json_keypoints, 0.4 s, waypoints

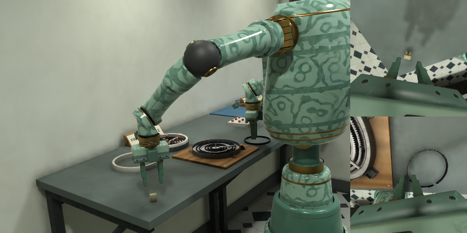R 256 -152 42, -1 -1 -100, 13 -99 1, 17. L 362 488 71, 0 0 -100, -71 -70 0, 40. Base. Camera -312 1421 551, 51 -83 -23, -86 -51 -7
{"right": {"points": [257.2, -151.5, 161.7, 253.5, -133.8, 41.6, 258.4, -170.8, 41.8]}, "left": {"points": [361.3, 487.8, 190.7, 340.3, 466.4, 70.6, 383.3, 508.8, 70.7]}, "base": [0.0, 0.0, 0.000]}

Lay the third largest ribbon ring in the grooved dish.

{"right": {"points": [255.6, -148.5, 137.0, 252.0, -130.7, 16.9, 256.9, -167.7, 17.1]}, "left": {"points": [362.3, 489.6, 187.4, 341.7, 468.8, 67.2, 384.6, 511.1, 67.6]}}
